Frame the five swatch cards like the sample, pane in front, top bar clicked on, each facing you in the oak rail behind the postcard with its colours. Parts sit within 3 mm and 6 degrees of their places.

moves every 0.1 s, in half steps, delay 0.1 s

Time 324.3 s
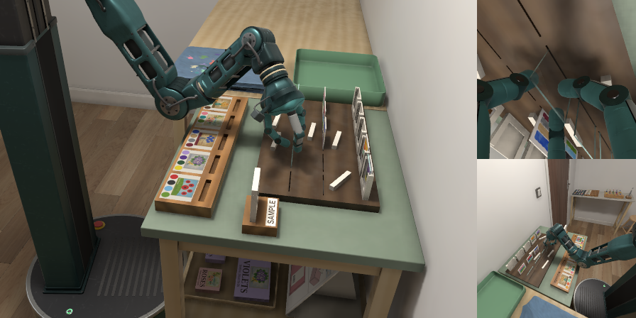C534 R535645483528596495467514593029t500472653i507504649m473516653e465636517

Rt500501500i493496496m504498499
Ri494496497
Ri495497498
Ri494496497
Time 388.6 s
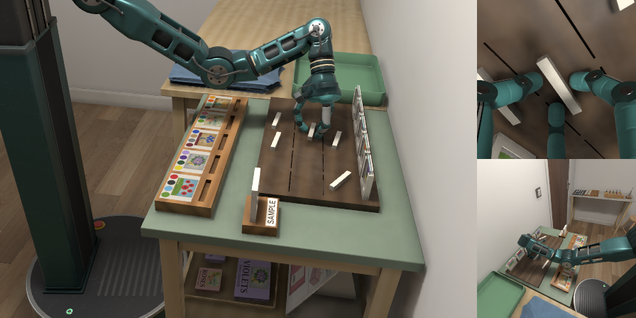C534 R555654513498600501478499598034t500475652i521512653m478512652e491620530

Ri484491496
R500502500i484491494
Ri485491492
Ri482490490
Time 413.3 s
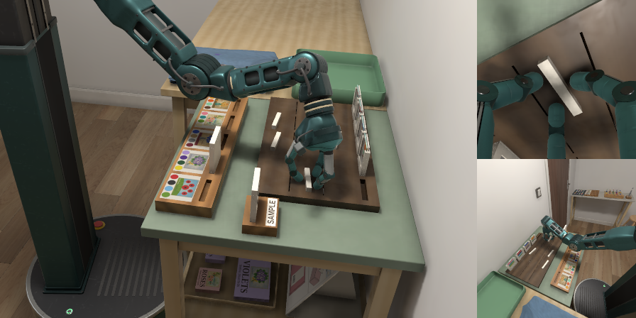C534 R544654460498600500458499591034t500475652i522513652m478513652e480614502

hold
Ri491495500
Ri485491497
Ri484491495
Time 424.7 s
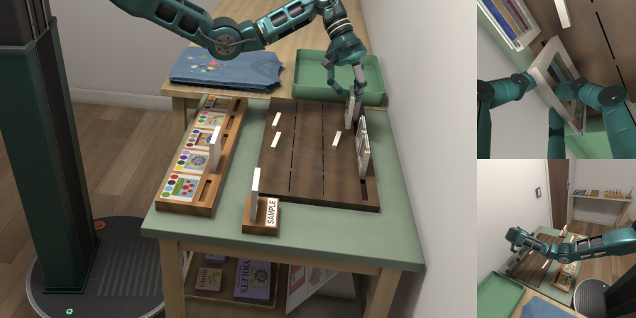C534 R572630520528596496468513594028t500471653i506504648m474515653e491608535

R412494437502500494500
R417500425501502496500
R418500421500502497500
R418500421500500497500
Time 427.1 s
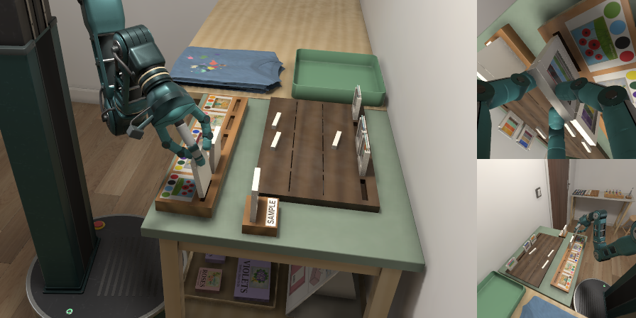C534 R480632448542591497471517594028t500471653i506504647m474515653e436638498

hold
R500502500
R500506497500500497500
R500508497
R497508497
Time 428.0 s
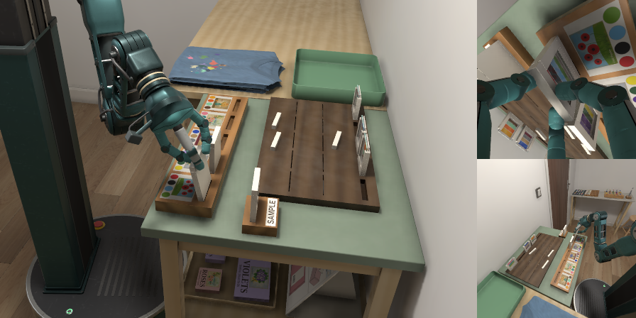C534 R480634447543590497471517594028t500471653i506504647m474515653e434639500

R503504500497500503500
R505504504496500505500
hold
R502502501
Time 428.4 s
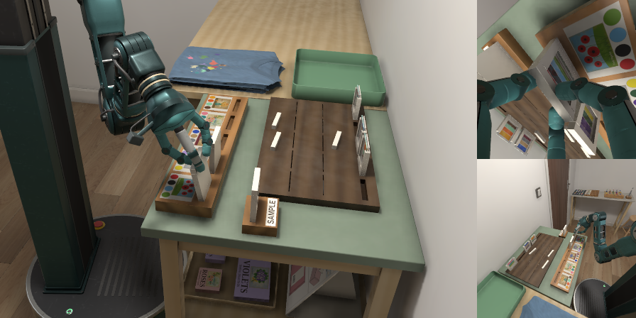C534 R480635448541591496471518594028t500471653i506504647m474515653e434639501

hold
hold
R508500499498500509500
R516502500497500516500
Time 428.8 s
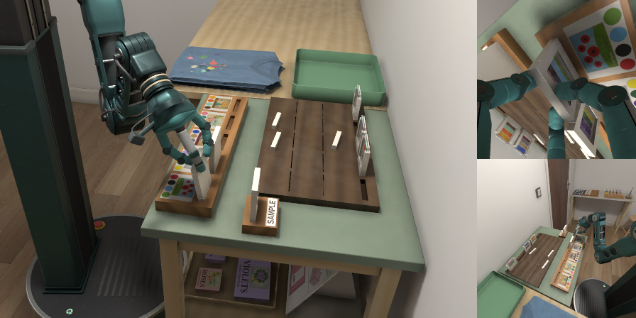C534 R481635447539592495471518594028t500471653i506504647m474515653e435639501

R521502499497500519500
R520500498499500517500
R513500500498500512500
hold
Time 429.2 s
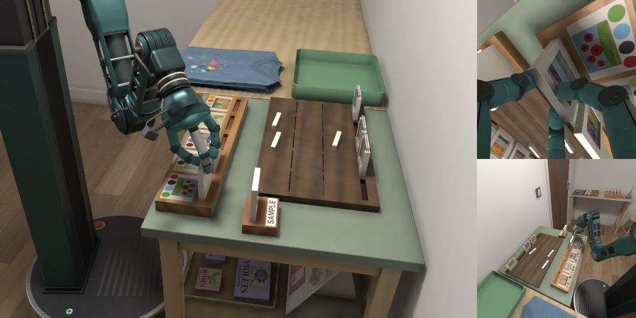C534 R484636447528596494469515594028t500471653i506504647m474515653e441637499

Rt500500499m501500500
hold
Rt500493499i500500499m497502499
Rt500491499i510506499m496502499
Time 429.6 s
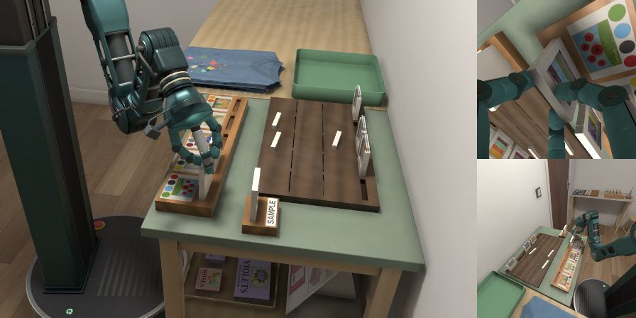C534 R484636448528596494469515594031t500468652i506504647m472516653e441637499

Rt500489500m494503499
Rt500495500i510506498
Rt500502501i512507504m499501501
Rt500506501i507504506m502499501
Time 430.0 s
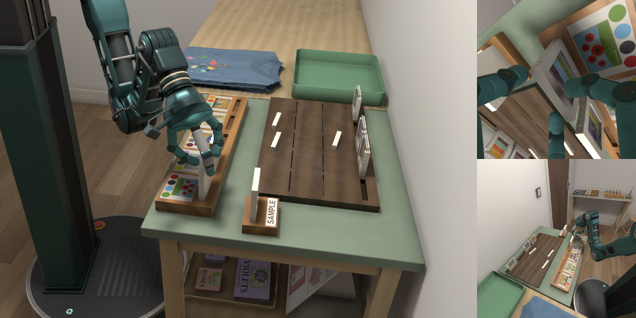C534 R484636447528596494469516594050t500460652i518510646m467519652e441637499

Rt500505500i502501505m502499500
Ri499499503
hold
Rt500501500
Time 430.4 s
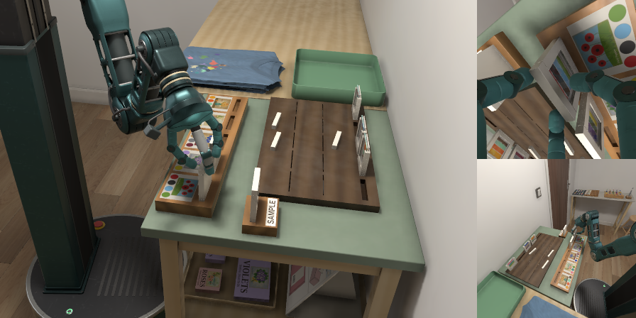C534 R484636447528596494469515594046t500465652i521512652m469518652e441637499

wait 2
R503478500t500505500i501501501m505497500
R513458503m509495500
R540452520502502501500t500505500m504498500
R568462544503504503500t500505500m504498500
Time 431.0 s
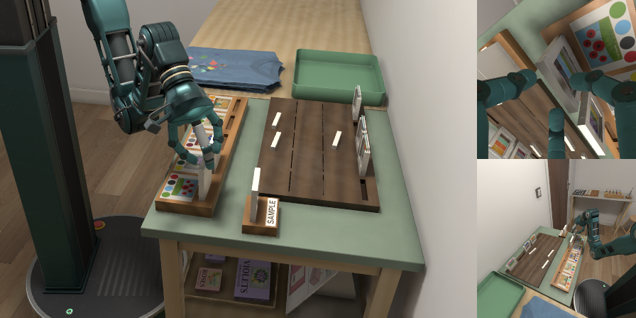C534 R486630448528596494469515594040t500469652i522513653m475515652e447634495

R585474558502506504500t500503499i497498498m503498499
R594484562501506506500t500510497i487493494m513492495
R594496562501506506500t500502499i498499499m502499499
R592508561502506504500t500507498i493496497m508495497
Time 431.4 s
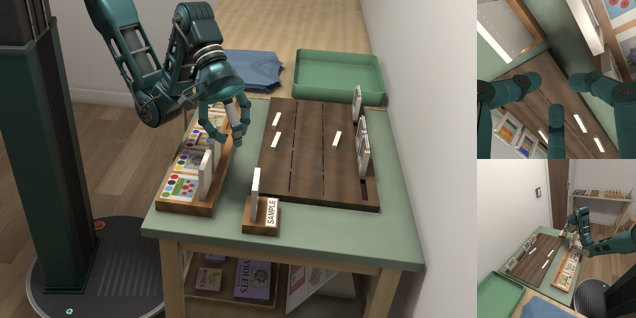C534 R504625460525597494472513595024t500477651i515509650m482510650e461629501

R592520561502506504500t500497502i508504503m495503503
R591526560502506504500
R592530561502506504500
R591530560502506504500
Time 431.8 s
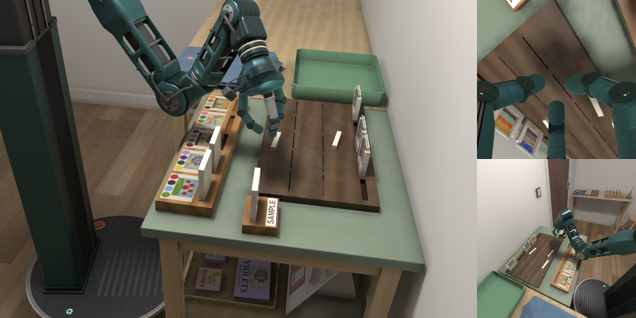C534 R524630473521598494476511597031t500476652i520512652m480512652e471626510

R591528560502506504500
R591528560502506501500
R592528558502506501500
R591528560502506504500
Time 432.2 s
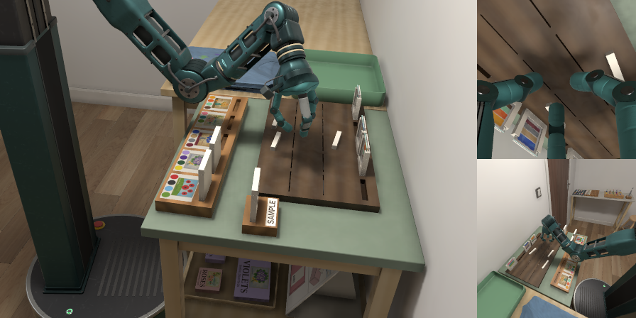C534 R543636485518598494481509598034t500475653i522513652m478512653e480620518

R591528560502506504500
R589528559502506504500
R578524550
R565520541502504501500
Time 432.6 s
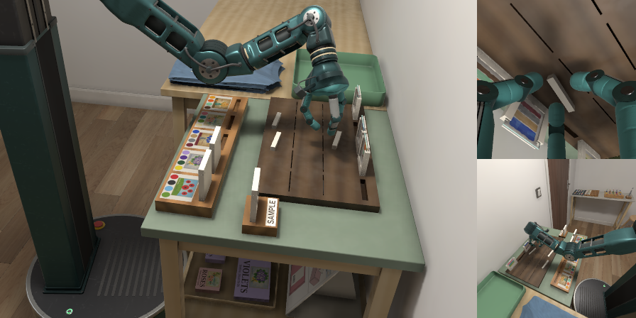C534 R562642498513599494485508599034t500475653i522513652m478512653e491608524

R539512525
R517504511
hold
R500500500
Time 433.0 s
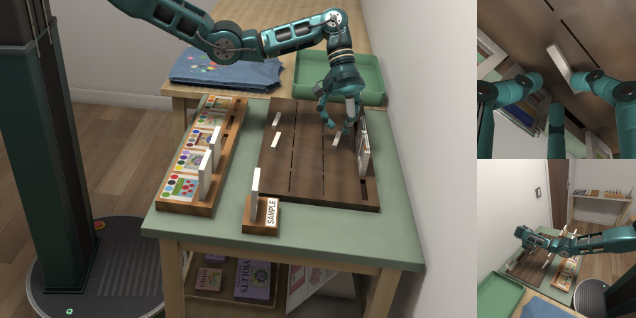C534 R569644502513599495486507599034t500475653i522513652m478512653e495602526

hold
hold
R498526499
R497548500
R493548502502498507500
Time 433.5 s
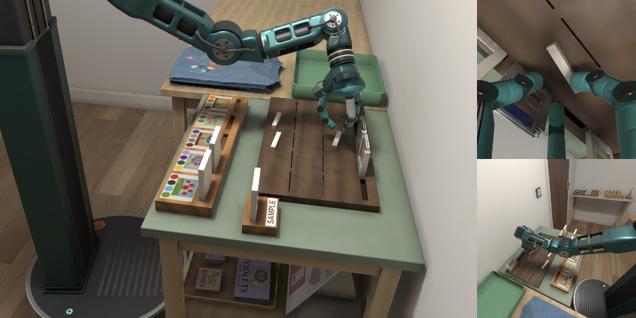C534 R569648502513599495486507599034t500475653i522513652m478512653e494603526

R492534504505498512500
R491520505507500519500
R486512504509500523500
R489504504507500516500
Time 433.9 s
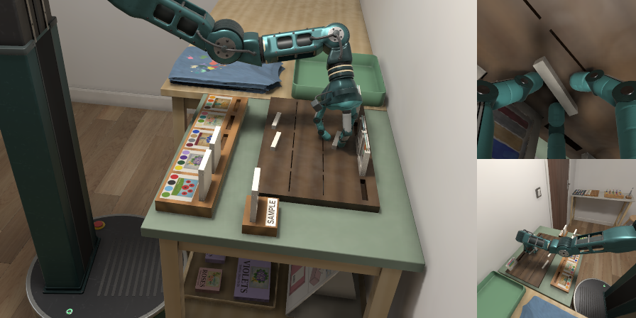C534 R567654503502600499485501599033t500475653i521512652m478512653e498596525

R494502501502500507500
R497504500
hold
Ri491495500
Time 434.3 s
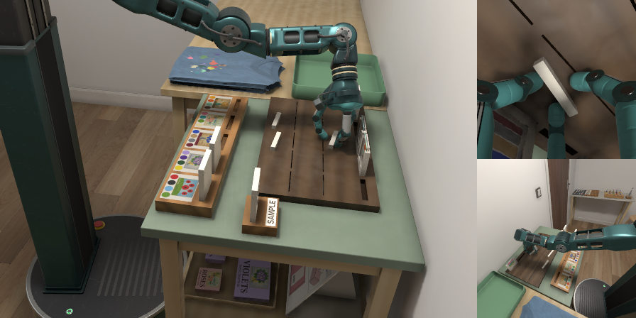C534 R566654504498600501485499599034t500475652i522513652m478513652e499594525

Ri485491497
Ri484491496
Ri484491493
Ri483490491
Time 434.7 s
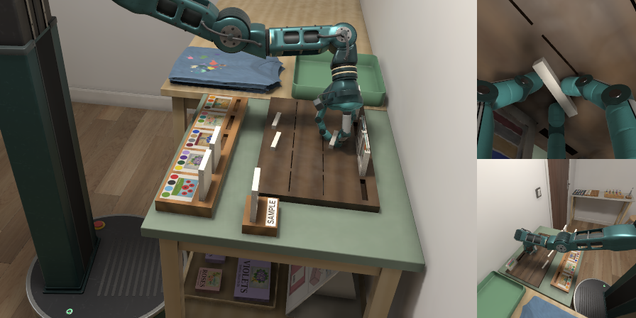C534 R566654504498600501485499599025t500475652i511506651m478513652e499594525

Ri482490490
hold
hold
hold
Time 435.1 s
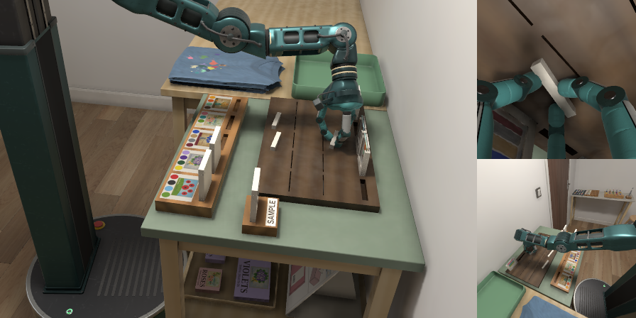C534 R566654504498600501485499599025t500474653i509505651m478513653e499594525

hold
R504480511499498494500
R508456525499494486500
R518446557498490477500
R526452584496488473500
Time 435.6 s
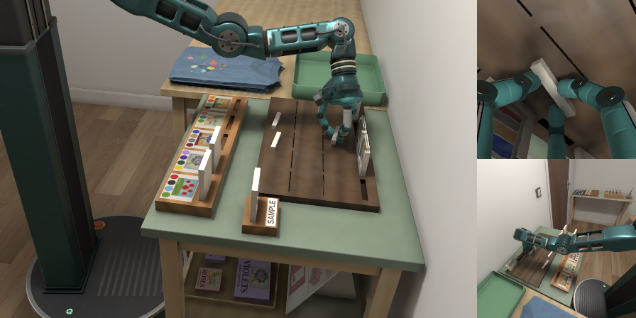C534 R567648507504600500482500598026t500473653i508505651m477513653e496601528

R530456601496488471500
R532460602496488471500
R535460602499488470500
R537462596499488470500
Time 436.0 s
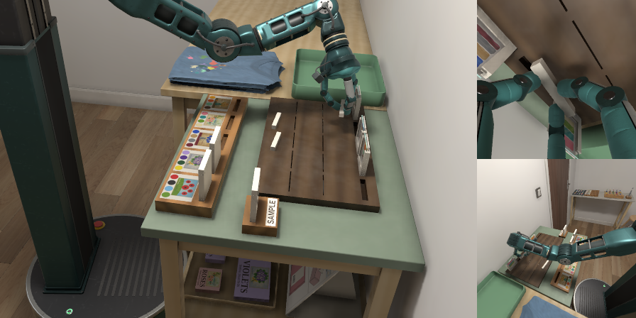C534 R575639528525597499474508596026t500473653i508505651m477513653e493605540

R543472570498490477500
R549486544499494486500
R537492521499496492500
R519498505
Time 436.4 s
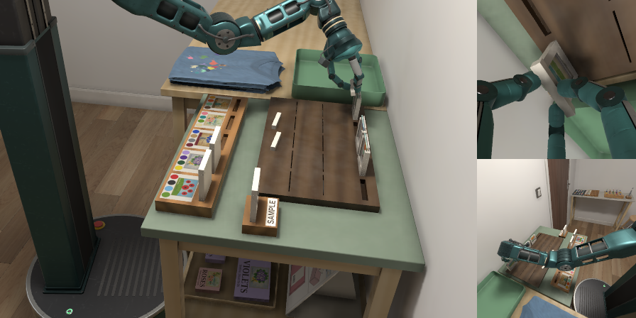C534 R584634541539592499470513594026t500473653i508505651m477513653e494600545

hold
hold
hold
hold
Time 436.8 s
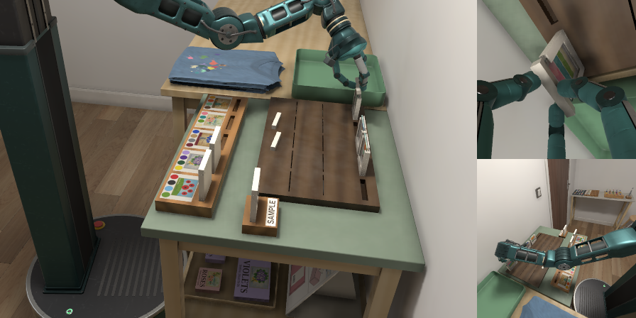C534 R586634541540592500469514594026t500473653i508505651m477513653e495600545

R503506500
R504508501501500498500
R506508499
R504508498
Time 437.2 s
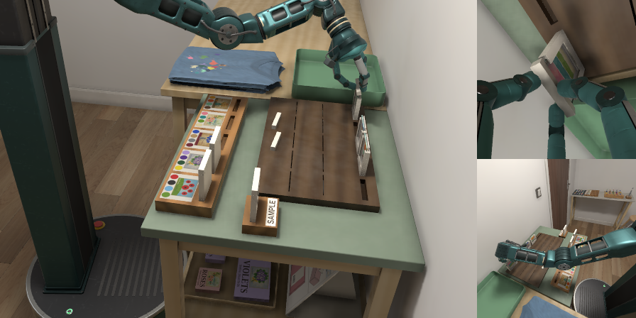C534 R586635542541591500470513594026t500473653i508505651m477513653e495600545

R504506501500500503500
R506504502502500504500
R507500504501500508500
R505502504501500511500
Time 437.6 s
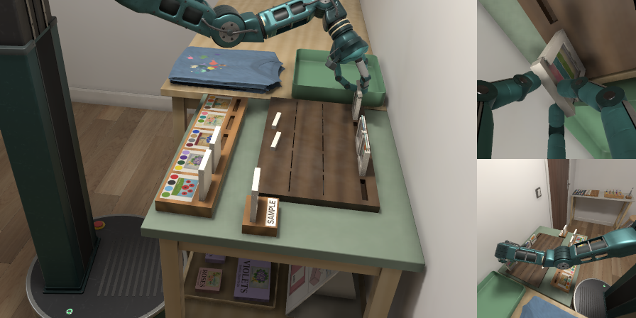C534 R587636542538592501469512594026t500473653i508505651m477513653e497596545

R503500503498498509500
R500502500495500503500
R499502502492500501500
R499502502492500501500
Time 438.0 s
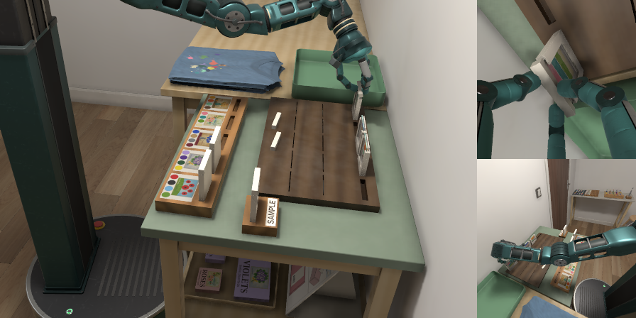C534 R588636542534594499468513594026t500473653i508505651m477514653e498591546

hold
R498500499497500500500
hold
hold
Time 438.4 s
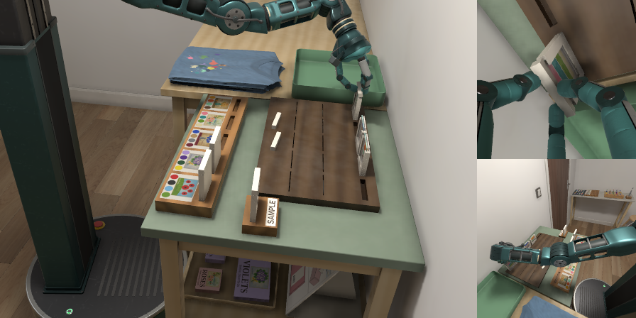C534 R587637542533594495468516593026t500473653i508505651m477514653e498591547

hold
Rt500485499i510506499m492505500
Rt500479498m487507500
Rt500480497m486508499
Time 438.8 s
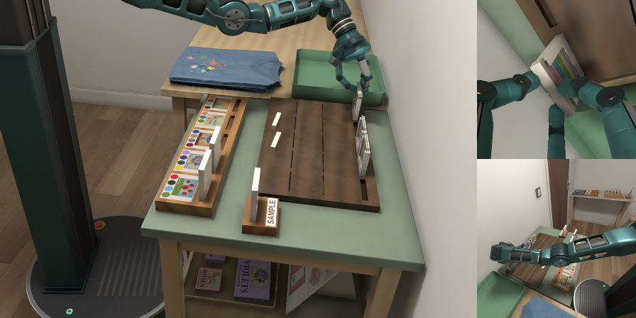C534 R587637542533594495468516593035t500466653i511506650m473515653e498591547

Rt500495500i511507501m495503500
Rt500507501i505503502m502499500
Rt500511502i502501502m505497500
Rt500509501m505497500
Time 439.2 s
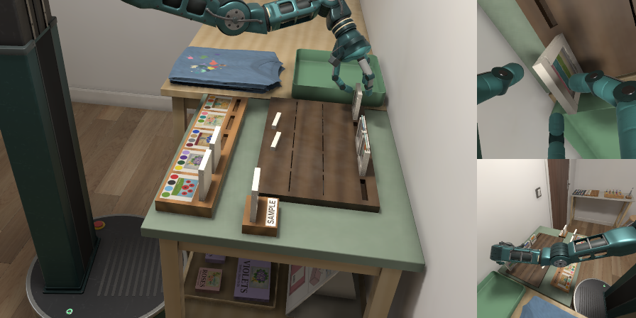C534 R587637542533594495468516593054t500458652i522513651m466520653e498591547

hold
hold
hold
hold
R506502499498500499500
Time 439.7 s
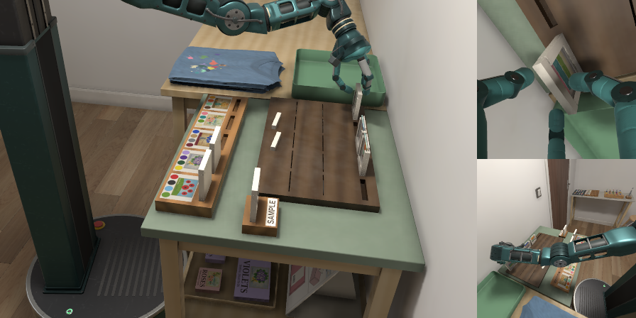C534 R587637542533594495468516593046t500465653i521512652m470517653e498591547

R509500502498500496500
R496492505498500496500
R481486505
R477492502
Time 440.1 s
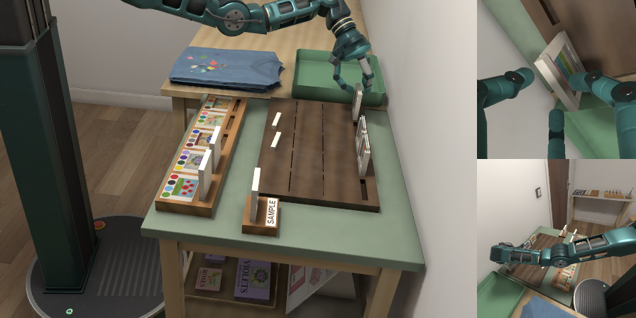C534 R587635543535593494469518593046t500465653i521512652m470517653e497594548

R483502502
R492518501
R497530500
R497538500m500500499
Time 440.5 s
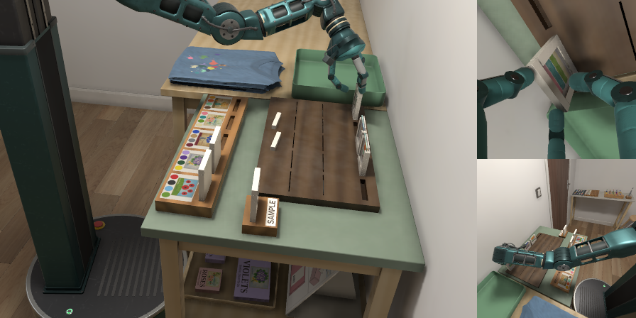C534 R585636543537593494469518593046t500465653i521512652m470517653e495598548

R497546500t500501499
R497546500m499500500
R497542500m499500502
R499526502t500502501m500500503
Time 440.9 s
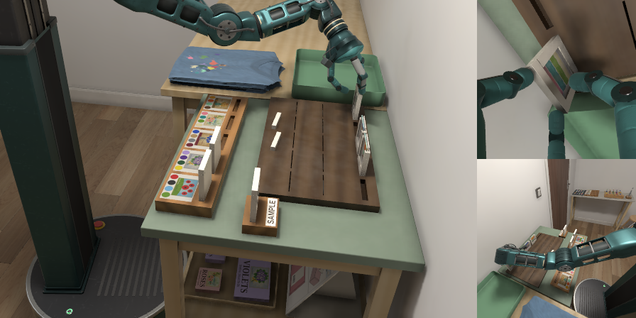C534 R585637543539592494470519593047t500465652i521512652m469518651e494599548

R500512500m501500504
R500498500t500503502m501499504
R503490500t500501500m500500501
R513490497t500499499m499500498
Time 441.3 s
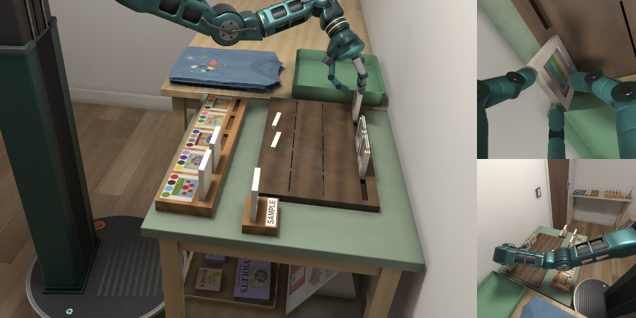C534 R585636543536593494469518593044t500467653i521512652m470517654e495597548

R522494495t500498499m499501497
R522502495m499500499
R518510497
R510518498
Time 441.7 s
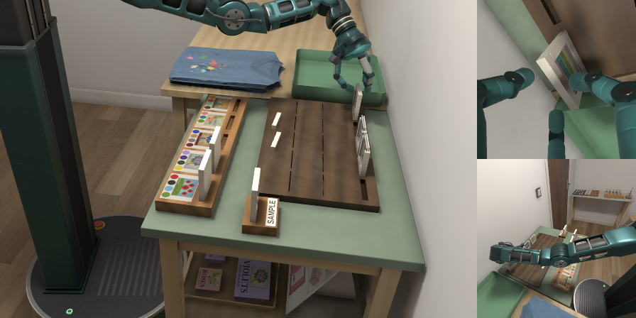C534 R589636542535593494469518593046t500465652i521512652m470518652e499589548

R503522500
R493516502
R489506504
hold
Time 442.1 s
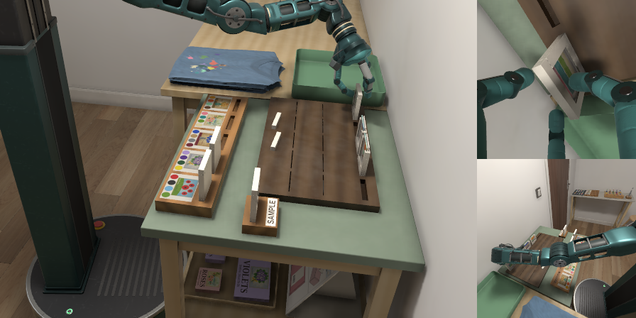C534 R588639542535593494469518593046t500465652i521512652m470518652e498591548

R497502500
hold
hold
Rt500506500i487492498m505497500
Ri482490492
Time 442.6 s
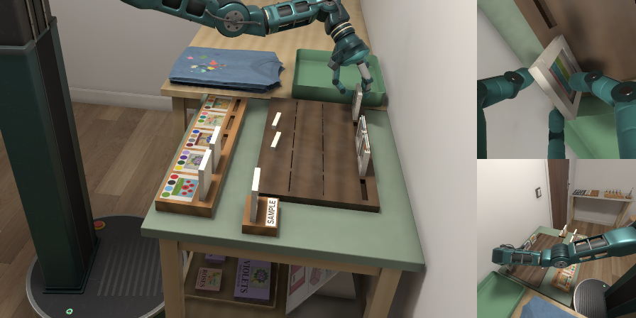C534 R588639542535593494469518593043t500466652i518511652m470517652e498592548

Ri482489491
Ri482490489
R500498500t500503500i482490487m502499500
Rt500505500i481489485m503498500
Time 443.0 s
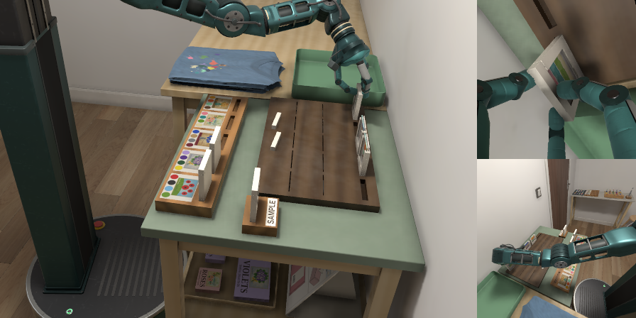C534 R588640542535593494468518593031t500469653i507504648m473515653e498592548

Rt500507499m505497500
Rt500508498m506496499
Rt500509497m507496498
Rt500510495m507496497
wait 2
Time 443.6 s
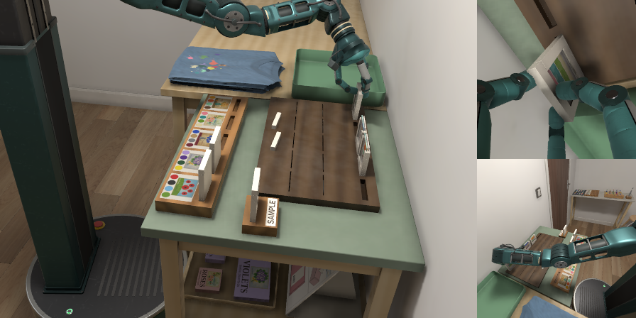C534 R588639542535593494468518593028t500471652i507504648m475515653e498592548

R500494500
R500488500
R500480500
R500476500
